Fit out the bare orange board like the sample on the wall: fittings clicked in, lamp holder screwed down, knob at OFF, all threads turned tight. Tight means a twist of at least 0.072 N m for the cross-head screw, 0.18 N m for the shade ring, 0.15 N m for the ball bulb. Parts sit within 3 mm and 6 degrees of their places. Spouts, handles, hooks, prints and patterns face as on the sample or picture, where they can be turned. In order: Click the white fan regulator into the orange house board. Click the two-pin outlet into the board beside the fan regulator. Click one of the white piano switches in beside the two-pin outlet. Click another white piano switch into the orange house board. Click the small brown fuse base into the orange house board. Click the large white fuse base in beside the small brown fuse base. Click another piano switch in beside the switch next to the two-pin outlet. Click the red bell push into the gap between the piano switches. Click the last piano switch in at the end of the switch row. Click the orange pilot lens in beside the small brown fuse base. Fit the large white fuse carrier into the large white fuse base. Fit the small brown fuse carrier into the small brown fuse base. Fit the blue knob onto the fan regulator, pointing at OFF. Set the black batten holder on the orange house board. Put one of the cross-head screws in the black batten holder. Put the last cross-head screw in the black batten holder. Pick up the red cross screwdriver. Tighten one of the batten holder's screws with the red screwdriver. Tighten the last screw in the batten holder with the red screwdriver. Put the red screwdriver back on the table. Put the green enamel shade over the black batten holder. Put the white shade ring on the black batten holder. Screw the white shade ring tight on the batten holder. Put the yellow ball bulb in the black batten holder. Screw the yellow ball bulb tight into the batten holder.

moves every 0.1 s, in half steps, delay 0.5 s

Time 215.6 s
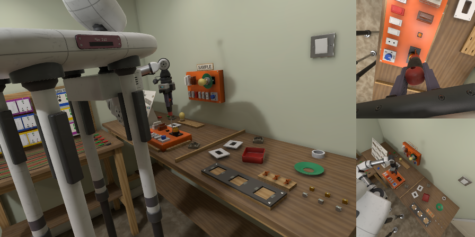C515 R476556558500600501552499585031e388516547

R498506499500620500500e499498497
R498506499500620500500e497508501
R497506501500618500500e498502499
R499506502499620502500e503516508
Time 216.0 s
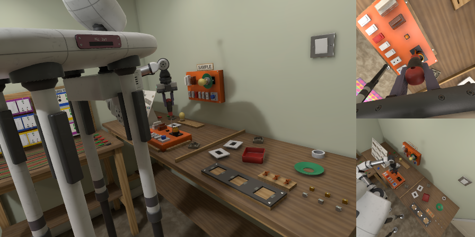C515 R475556558500600501599500516031e388517547

R499506502500612500500
R500506500500572500500
R500506500500528500500
hold
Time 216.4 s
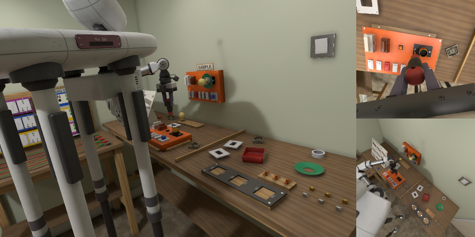C515 R475556558500600501577500436031e387517547

hold
R500498500
R500492500500494500500
R500492500500454500500
